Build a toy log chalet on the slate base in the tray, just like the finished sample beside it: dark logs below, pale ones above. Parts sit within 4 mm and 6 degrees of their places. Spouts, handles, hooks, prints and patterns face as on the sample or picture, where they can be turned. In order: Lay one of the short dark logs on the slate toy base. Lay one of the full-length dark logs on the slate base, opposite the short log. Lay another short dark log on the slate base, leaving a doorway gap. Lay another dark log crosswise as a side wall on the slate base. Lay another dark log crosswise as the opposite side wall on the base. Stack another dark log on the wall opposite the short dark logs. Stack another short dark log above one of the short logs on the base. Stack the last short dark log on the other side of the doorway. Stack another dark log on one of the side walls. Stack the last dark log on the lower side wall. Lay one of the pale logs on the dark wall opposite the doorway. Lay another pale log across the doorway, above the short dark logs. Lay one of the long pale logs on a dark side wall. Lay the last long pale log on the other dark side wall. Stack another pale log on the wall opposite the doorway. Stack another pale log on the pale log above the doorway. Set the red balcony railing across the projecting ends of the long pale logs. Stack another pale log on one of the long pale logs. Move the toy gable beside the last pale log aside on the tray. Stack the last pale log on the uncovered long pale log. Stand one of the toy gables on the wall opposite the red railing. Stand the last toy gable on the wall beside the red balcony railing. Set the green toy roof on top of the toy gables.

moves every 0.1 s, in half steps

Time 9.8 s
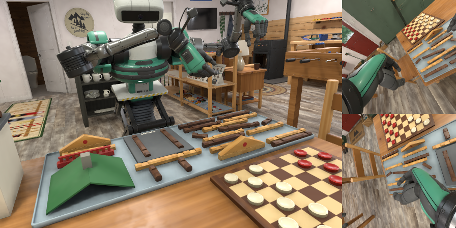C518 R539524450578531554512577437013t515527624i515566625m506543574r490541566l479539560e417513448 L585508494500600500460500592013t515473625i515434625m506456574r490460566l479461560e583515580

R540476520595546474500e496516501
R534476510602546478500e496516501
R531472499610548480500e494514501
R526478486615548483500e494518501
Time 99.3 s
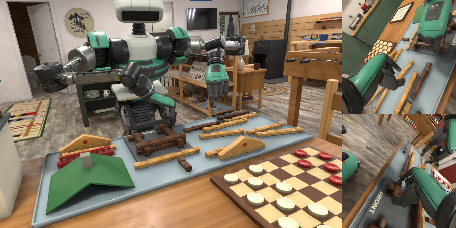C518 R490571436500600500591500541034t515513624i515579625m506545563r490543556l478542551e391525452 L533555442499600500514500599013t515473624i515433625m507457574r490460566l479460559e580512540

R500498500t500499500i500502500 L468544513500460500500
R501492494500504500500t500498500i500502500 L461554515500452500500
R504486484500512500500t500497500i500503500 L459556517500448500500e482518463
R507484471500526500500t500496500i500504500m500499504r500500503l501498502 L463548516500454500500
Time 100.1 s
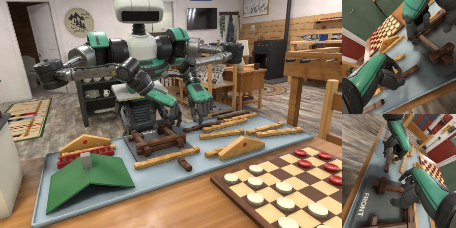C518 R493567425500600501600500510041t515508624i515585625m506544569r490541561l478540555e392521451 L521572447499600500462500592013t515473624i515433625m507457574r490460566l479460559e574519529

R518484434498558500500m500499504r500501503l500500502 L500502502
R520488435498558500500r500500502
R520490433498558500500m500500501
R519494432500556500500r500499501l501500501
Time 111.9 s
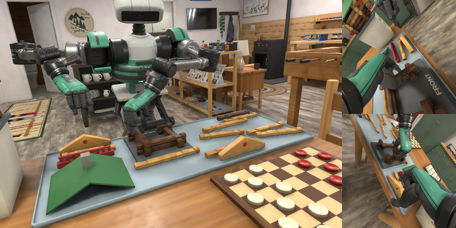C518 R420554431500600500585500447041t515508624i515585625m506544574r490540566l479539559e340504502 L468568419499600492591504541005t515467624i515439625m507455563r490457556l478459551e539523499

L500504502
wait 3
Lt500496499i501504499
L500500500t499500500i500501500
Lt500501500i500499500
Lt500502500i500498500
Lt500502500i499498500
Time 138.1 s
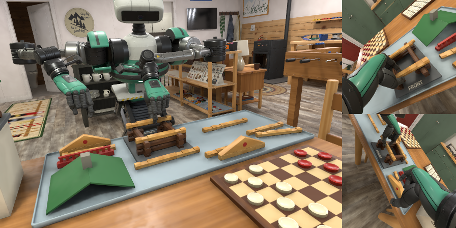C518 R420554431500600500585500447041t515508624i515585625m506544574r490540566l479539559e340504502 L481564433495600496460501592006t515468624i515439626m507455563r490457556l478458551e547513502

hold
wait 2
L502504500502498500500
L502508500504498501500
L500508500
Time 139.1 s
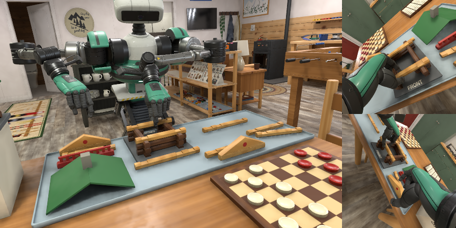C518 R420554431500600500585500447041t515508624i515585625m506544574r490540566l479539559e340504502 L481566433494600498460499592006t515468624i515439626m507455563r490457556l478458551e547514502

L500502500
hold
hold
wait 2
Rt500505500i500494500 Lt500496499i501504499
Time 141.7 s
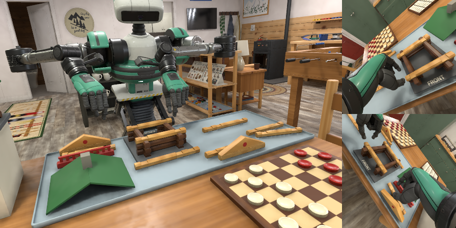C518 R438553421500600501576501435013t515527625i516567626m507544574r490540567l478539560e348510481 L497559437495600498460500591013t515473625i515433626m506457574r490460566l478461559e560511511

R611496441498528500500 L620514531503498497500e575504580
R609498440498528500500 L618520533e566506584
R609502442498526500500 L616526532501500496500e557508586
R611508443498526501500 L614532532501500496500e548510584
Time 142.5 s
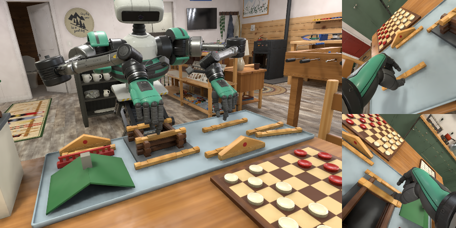C518 R487558395500600501544501410013t515527625i516567626m507544574r490540567l478539560e395519450 L545571449499600500459499591013t515473625i515433626m506457574r490460566l478461559e581514543

R559544467498514500500 L531518510
R534544479498508500500 L514510503
R513536491 L504504501
R501522496e504502501
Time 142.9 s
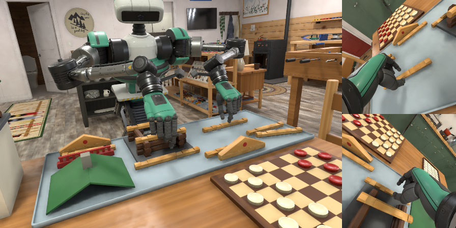C518 R494567391500600500539500408013t515527625i516567626m507544574r490540567l478539560e406523449 L548573450499600500458500591013t515473625i515433626m506457574r490460566l478461559e582515546

hold
L500498502
hold
hold
hold
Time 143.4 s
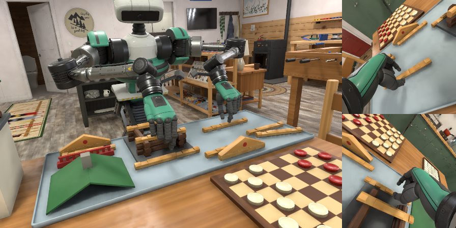C518 R494567391500600500539500408013t515527625i516567626m507544574r490540567l478539560e406522449 L548573450499600500458500591013t515473625i515433626m506457574r490460566l478461559e582515547

R500500500
R500506500
R500510500498500500500
R500512500
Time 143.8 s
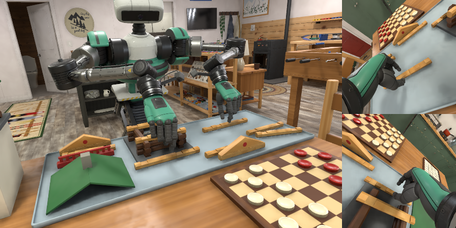C518 R494569391500600499539499408013t515527625i516567626m507544574r490540567l478539560e406523449 L548573450499600500458500591013t515473625i515433626m506457574r490460566l478461559e582515547

R500512500
R500512500
R500510500
R500510502
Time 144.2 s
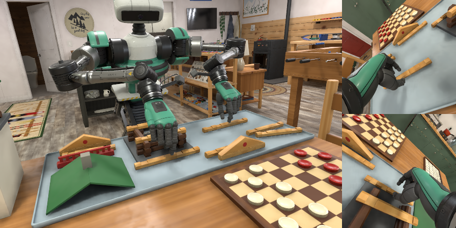C518 R494571391500600499539499408013t515527625i516567626m507544574r490540567l478539560e406524449 L548573450499600500458500591013t515473625i515433626m506457574r490460566l478461559e582515547

R500510502
R500510500
R500510500
R500510500
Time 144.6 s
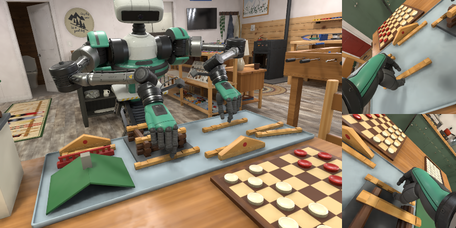C518 R494574391500600499539499408013t515527625i516567626m507544574r490540567l478539560e406525449 L548573450499600500458500591013t515473625i515433626m506457574r490460566l478461559e582515547

R500510500
R500510500
hold
R500502500
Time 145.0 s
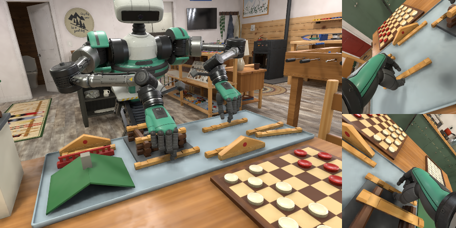C518 R494575391500600499539499408013t515527625i516567626m507544574r490540567l478539560e406526450 L548573450499600500458500591013t515473625i515433626m506457574r490460566l478461559e582515547

R501500496
R502500492
R505500489 L500500500
R505500489
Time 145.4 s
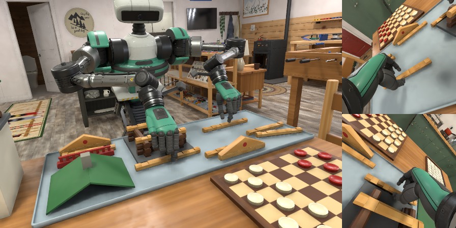C518 R495575389500600499539499408013t515527625i516567626m507544574r490540567l478539560e407526450 L548573450499600500458500591013t515473625i515433626m506457574r490460566l478461559e582515547

R505500489
R505498489
R504498491
R504500491
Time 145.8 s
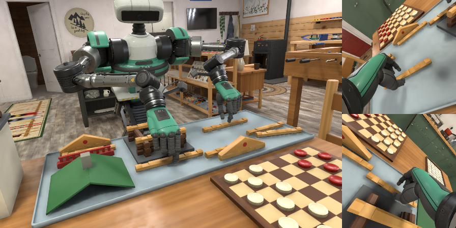C518 R496575387500600499539499408013t515527625i516567626m507544574r490540567l478539560e409526450 L548573450499600500458500591013t515473625i515433626m506457574r490460566l478461559e582515547

R504500493
hold
R499498504
R496498507
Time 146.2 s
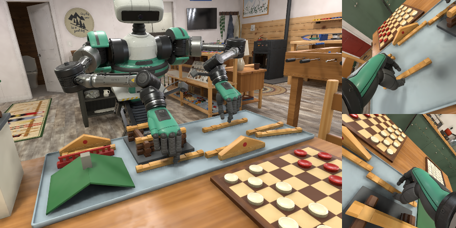C518 R496575387500600499539499408013t515527625i516567626m507544574r490540567l478539560e410526450 L548573450499600500458500591013t515473625i515433626m506457574r490460566l478461559e582515547

R496500507
R497502503
R500504502
R500506502
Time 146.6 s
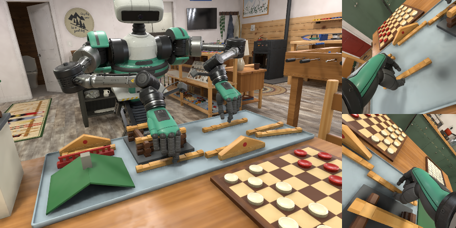C518 R495576387500600499539499408013t515527625i516567626m507544574r490540567l478539560e409526450 L548573450499600500458500591013t515473625i515433626m506457574r490460566l478461559e582515547

R500506502
R500506500
R500506500
R500508500
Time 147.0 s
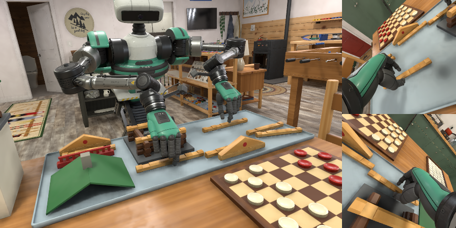C518 R495578387500600499539499408013t515527625i516567626m507544574r490540567l478539560e409527450 L548573450499600500458500591013t515473625i515433626m506457574r490460566l478461559e582515547

R500506500
hold
hold
Rt500504500i500497500
Rt500507500i500494500
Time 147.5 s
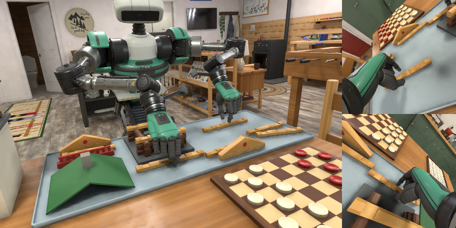C518 R495578387500600499539499408010t515529625i516565626m507544574r490540567l478539560e410527450 L548573450499600500458500591013t515473625i515433626m506457574r490460566l478461559e582515547

Ri500494500
Rt500506500i501493500
Rt500503499i500496499r500500499
Rt500508497i501492497m500500498r500500498l501500498
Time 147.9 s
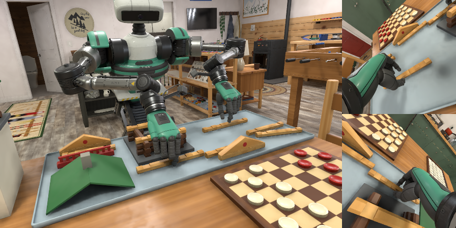C518 R495578387500600499539499408006t515532625i516561626m507544574r490540566l478539560e410527450 L548573450499600500458500591013t515473625i515433626m506457574r490460566l478461559e582515547

R500498500t500510496i501491496m500500497r500500497l501500497
R500486502t501510497m500500497r500500497
R500468502500498500500t501510497i501490497m500500497r500500497l501500497e495482495
R498444508500490500500m500500497r500500497e485472492
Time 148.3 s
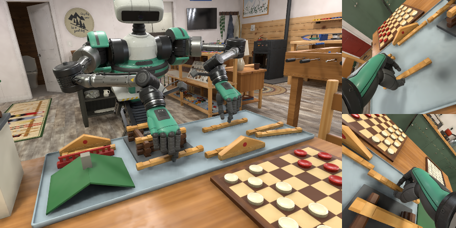C518 R495574388500600499541499409005t515533624i515561625m507544570r490540562l479539556e409525449 L548573450499600500458500591013t515473625i515433626m506457574r490460566l478461559e582515547

R498426518500480500500m500500497r500500497l500500498
R496424532500466500500m500500497r500500497l500500498
R496434542500452500500
R496452549500444500500m500500497r500501497l500501498
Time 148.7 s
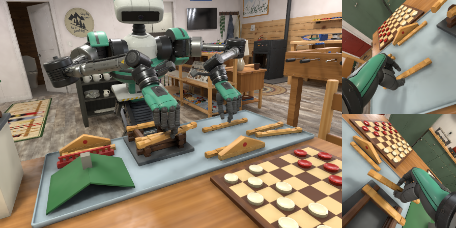C518 R495559395500600499565499424005t515533624i515561625m507544567r490540559l479540554e402520449 L548573450499600500458500591013t515473625i515433626m506457574r490460566l478461559e582515547

R498468551500440500500
R497484553502438500500m500500497l500501498
R497492555502438499500e478502505
R497500555502438499500m500501498r500501499l500501499e483504504
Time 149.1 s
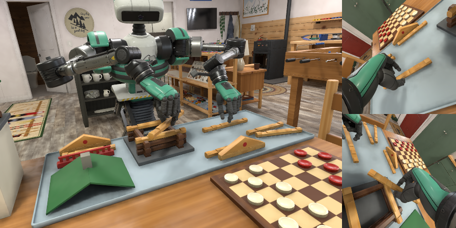C518 R494556405500600499589499455005t515533624i515561625m507544564r490541557l478541552e396520450 L548573450499600500458500591013t515473625i515433626m506457574r490460566l478461559e582515547

R497502555500438498500
R497510555502438500500
R497512553502438500500r500502499
R498516551502438499500
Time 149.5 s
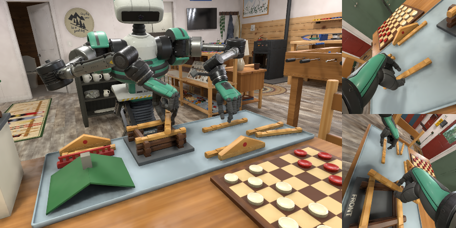C518 R494558418501600500600499505005t515533624i515561625m507545563r490542556l478541551e395523450 L548573450499600500458500591013t515473625i515433626m506457574r490460566l478461559e582515547

R496516549500442498500
R498514543500452498500
R498514534500460500500
R498510524500472500500
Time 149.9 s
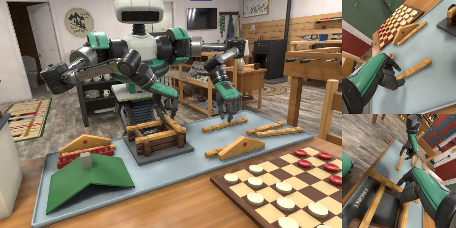C518 R493561426502600500592498539005t515533624i515561625m507545563r490543556l478542551e398526451 L548573450499600500458500591013t515473625i515433626m506457574r490460566l478461559e582515547

R501506515500484500500
R500502508502492500500e502494499
Re500494500
hold
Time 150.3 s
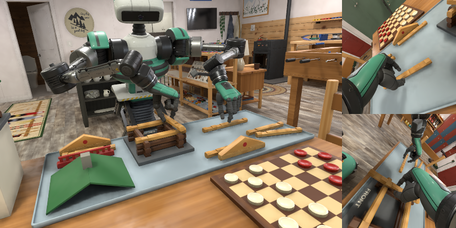C518 R493562428502600501590498543005t515533624i515561625m507545563r490543556l478542551e398526450 L548573450499600500458500591013t515473625i515433626m506457574r490460566l478461559e582515547

hold
hold
R500500500498504500500 L498504500500502498500
R498502500496508501500 L498510500
R498504500 L498518500
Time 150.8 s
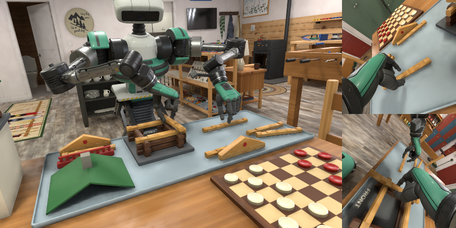C518 R493562428502600499591499541005t515533624i515561625m507545563r490543556l478542551e397526451 L548574450500600500459500591013t515473625i515433626m506457574r490460566l478461559e582515546

R498504500498502500500 L498524500
R500506500 L500520500
R500506500 L500512500
R500506502
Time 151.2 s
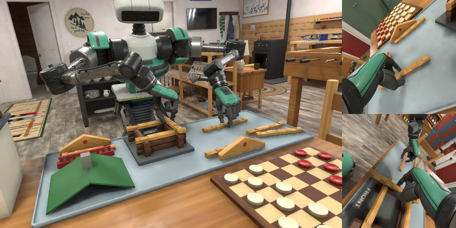C518 R493563428502600499592499540005t515533624i515561625m507545563r490543556l478542551e397527451 L548578450500600500459500591013t515473625i515433626m506457574r490460566l478461559e582517546

R500506502
hold
hold
R500500500
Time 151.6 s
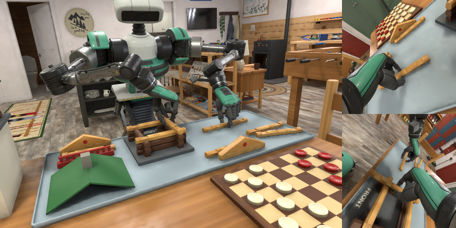C518 R493564428502600499592499540005t515533624i515561625m507545563r490543556l478542551e397527451 L548578450500600500459500591013t515473625i515433626m506457574r490460566l478461559e582517546

hold
Rt502510498r499500500
hold
Rt501507498i501493498 Lt500497500i500504500
Rt500502499i500497499r501500500 Lt500494500i500507500
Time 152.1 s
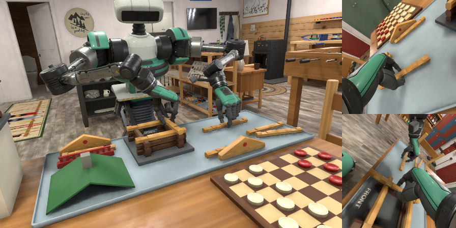C518 R493564428502600499592499540005t515533625i515561625m507545563r490543556l478542551e397527451 L548578450500600500459500591012t515472625i515434626m506457574r490460566l478461559e582517546

Rt500499500i500501500 Li500507500
R500502500t500499500i500501500 Lt500495500i501507500
Rt500498500i500502500 Lt500498499i501505499
Rt500498500i500502500 Lt500493498i501508497m500500499r500500499l501500499
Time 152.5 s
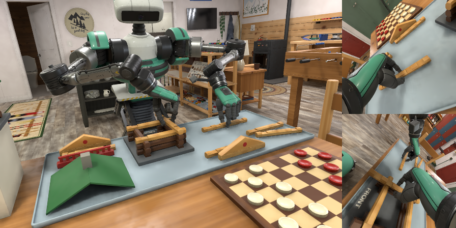C518 R493565428502600499592499540008t515530625i515563626m507545563r491543556l478542551e397527451 L548578450500600500459500591006t515469625i516439627m506457574r490460566l478461559e582517546

Rt500497500i500503500 Lt501490497i501509496m500500497r500500497l501499497
Rm500500502r500498502l500499502
Rm500499506r499498506l500499503 Lt501489497i501509497m500500497r500500497l501500497
Rm500499504r499500505l501497504 Lm500500497r500500497l500500498
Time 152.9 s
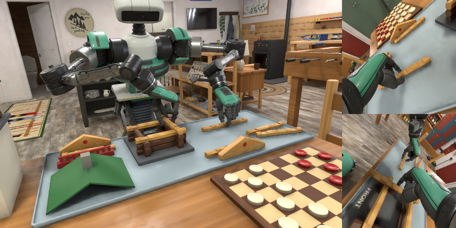C518 R493565428502600499592499540012t515528625i515566626m507544567r490541560l478540554e397527451 L548578450500600500459500591005t515468624i516440625m506456570r490460562l479460556e582517546

Rm499499506r500499503l501499505 Lm500500497l500500498
R500498500m499501504r500500502 Lm500500497r500500497l500499498
R498494500r500500502l500501503
R498484500m500500502r500500502l500500502 Lm500500497r500499497l500499498
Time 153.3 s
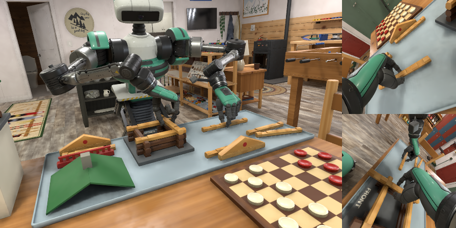C518 R493564427502600499592499540013t515528625i515566626m506545571r490541563l479540558e397527451 L548578450500600500459500591005t515468624i516440625m506456567r490460559l479459553e582517546

R492472498500504500500m500500502r500500502
R474458488500514500500r500500502 Lm500500497l500499498
R453448474500526500500m500500502 L500496500m500499498r500499499
R433448463502536500500r500499501 L498484500
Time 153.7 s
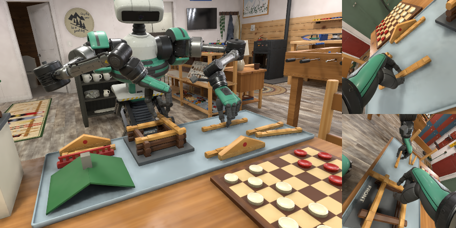C518 R486555424502600498596499527012t515528625i515566626m506544574r490541565l478539559e392524451 L548578450500600500459500591006t515468624i516440625m507456564r490459557l478458551e582517546

R420452458502544500500m500499501e427472519 L494468499500504500500
R414458454502548500500e424468525 L479450493500512500500t502490498m500500499r499499499
R413462452502548500500 L461434484500522500500
R413468452501546502500 L438436475500534500500e493474471
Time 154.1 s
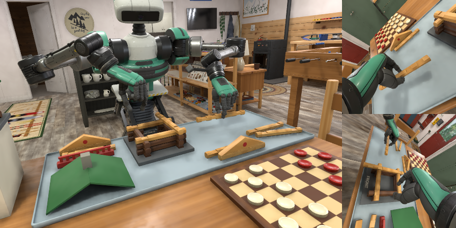C518 R467546414501600499600499492012t515528625i515566626m506543574r490540566l478539559e376518456 L542566448500600500470500595006t515468625i516440625m507455563r490458556l478458551e581514544

R413470452500546502500 L423446469500544502500e487476460
R415474452500546500500 L416458465500548502500e484484455
R420478456502544500500 L412470464500550502500e479492450
R433478463501538502500 L410476464500552502500e474494446
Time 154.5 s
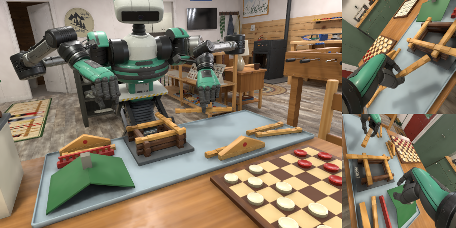C518 R449541404501600500591499459012t515528625i515566626m506543574r490540566l478539559e365514463 L523558440499600500506500600006t516468625i516440625m507455563r490458556l478458551e578510534

R447484471500530502500 L410482466500552502500e469498443
R464490481500520502500 L410488464498552501500e465502442
R478494488500512500500 L410492464498552501500
R491496494500506500500 L410496464498550501500
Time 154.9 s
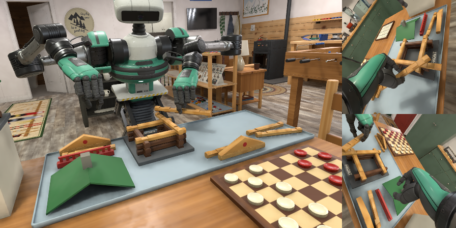C518 R442539400500600500585500447012t515528625i515566626m506543574r490540566l478539559e362513466 L504556432498600500544501590006t516468625i516440625m507455563r490458556l478458551e570510521

L410498464498550501500
R500500502 L410500464498552501500
R500500502 L412504464498552500500
L414508465498550500500e424514442
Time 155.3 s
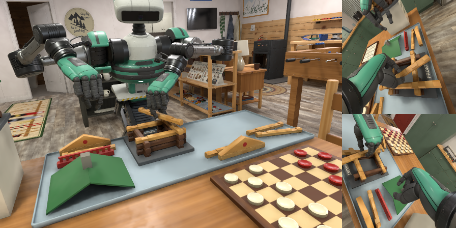C518 R442539400500600500585500447012t515528625i515566626m506543574r490540566l478539559e361513466 L486556425497600500571502570006t516468625i516440625m507455563r490458556l478458551e556514508

L417512467496548501500e418514447
L430514473496540501500
L446516478498532500500
L466516488498520500500
